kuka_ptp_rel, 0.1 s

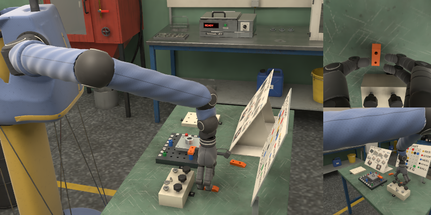R joints 103 43 -127 89 -63 9 -123, 823 -405 27, -1 -2 -100, -21 -98 2, 33, tips 0 -28 159, 15 27 160, -15 27 160. Torso joints 748. Base. Camera 871 -1678 945, -15 90 -42, 99 14 -6

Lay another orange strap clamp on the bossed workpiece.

PTP_REL {A1 -0.25, A2 -0.09, A3 0.00, A4 -0.21, A5 0.16, A6 -0.06, A7 -0.06}
GRIP(32.8)
